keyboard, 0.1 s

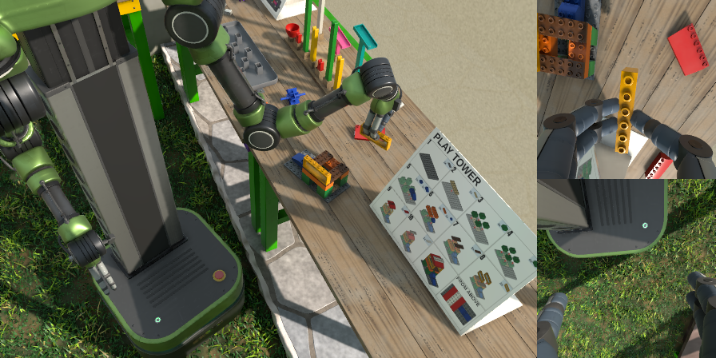R -506 1328 699, 0 100 0, 64 0 -76, 126, tips 0 -75 146, 12 74 147, -12 74 147. L 303 1012 969, -3 100 -4, 69 5 72, 9, tips 0 12 143, 12 -14 146, -12 -14 146. Base. Camera 1942, 0 79 62, 100 0 0

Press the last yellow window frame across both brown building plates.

L> a22 s5 e1 x9
